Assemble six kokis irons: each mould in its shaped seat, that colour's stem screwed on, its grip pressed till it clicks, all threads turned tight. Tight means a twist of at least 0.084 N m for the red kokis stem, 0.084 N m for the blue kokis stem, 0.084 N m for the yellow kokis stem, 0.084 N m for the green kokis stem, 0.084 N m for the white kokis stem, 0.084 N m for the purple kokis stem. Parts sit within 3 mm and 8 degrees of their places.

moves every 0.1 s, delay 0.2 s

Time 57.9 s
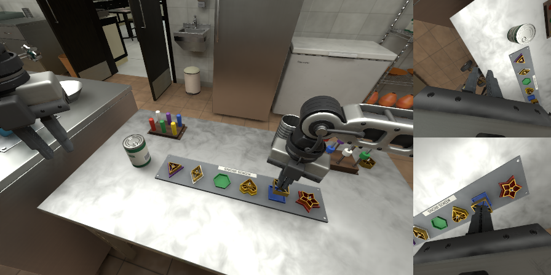C543 R549599307500600500586499449003e613538274 L432557300500600500583500556020e375515257 E503543

R501511500
R500509500
R500506500
R500504500
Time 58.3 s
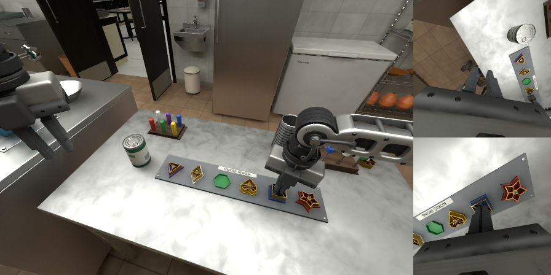C543 R549604307500600500586500449003e612541274 L432557300500600500583500556020e375515257 E503543

hold
hold
R500501500500501500517
hold
hold
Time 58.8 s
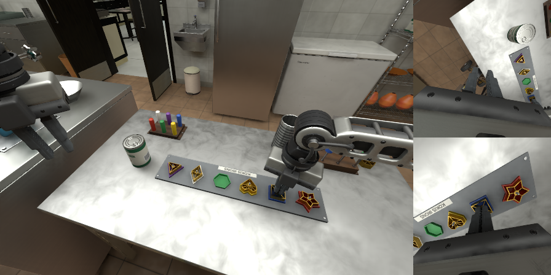C543 R549605308500600500586500449003e612542274 L432557300500600500583500556020e375515257 E503543

hold
R501495500
R501485500
R507474503500502500506
R519467507500506500500
